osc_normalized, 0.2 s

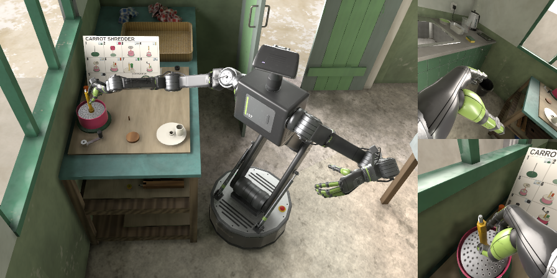R 507 -756 176, 55 -25 -80, -39 -92 2, 17, tips 16 24 124, 16 69 125, 7 44 66, -10 42 58, -22 41 53. L 233 414 377, 12 -86 -50, -99 -14 1, 96, tips 15 12 123, 21 -106 124, 4 -106 125, -13 -107 122, -28 -104 102. Base. Camera 1164 634 1575, -49 -42 -77, -68 73 3

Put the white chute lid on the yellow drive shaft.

[-0.093, 0.042, 0.133, 0.000, 0.000, 0.000, 0.54, -0.002, 0.006, 0.000, 0.000, 0.000, 0.000, 0.000, -0.001, 0.020, 0.000, -0.007, 0.022, 0.002, -0.007, 0.018, 0.000, 0.000, 0.000, 0.000, 0.000, 0.000, -1.00, 0.000, 0.000, 0.000, 0.000, 0.000, 0.000, 0.000, 0.000, 0.000, 0.000, 0.000, 0.000, 0.000, 0.000, 0.000, 0.000, 0.000, 0.000]
